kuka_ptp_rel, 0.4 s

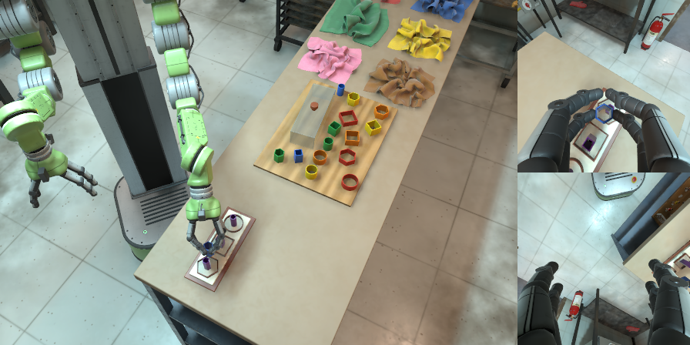R joints 2 -29 96 58 106 164 23, 469 -211 273, 11 0 -99, 15 99 1, 126, tips 18 -74 147, 18 74 147, -18 74 147, -18 -74 147. L joints -7 8 28 69 28 -77 103, 691 98 133, 62 -17 -76, -27 -96 -1, 2, tips 18 9 145, 18 -9 144, -18 -18 147, -18 20 147. Torso joints 815. Base. Camera 1242 59 1237, -54 19 -82, 36 93 -2

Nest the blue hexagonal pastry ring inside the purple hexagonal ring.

R: PTP_REL {A1 0.01, A2 -0.10, A3 0.06, A4 0.07, A5 0.00, A6 0.01, A7 -0.02}
L: PTP_REL {A1 -1.22, A2 2.76, A3 -1.91, A4 -3.35, A5 -0.65, A6 2.78, A7 -1.56}
L: GRIP(0.0)
L: SET_thumb({thumb_x 0.0, thumb_y -6.4, thumb_z -2.0})
L: SET_index({index_x 0.0, index_y 7.9, index_z -3.2})
L: SET_middle({middle_x 0.0, middle_y 9.5, middle_z -3.9})
L: SET_ring({ring_x 0.0, ring_y -9.5, ring_z -3.0})
